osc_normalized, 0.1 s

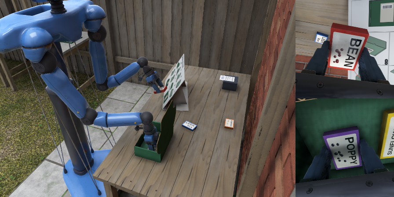R 552 -28 21, 17 2 -98, -10 99 0, 54. L 432 360 180, 57 0 -82, 0 100 0, 54. Base. Camera 968 -911 1057, -37 74 -57, 91 42 -4

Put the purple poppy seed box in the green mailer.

[0.000, 0.000, 0.000, 0.000, 0.000, 0.000, -0.09, 0.000, 0.000, 0.000, 0.000, 0.000, 0.000, -0.09, 0.000, 0.000, 0.000]
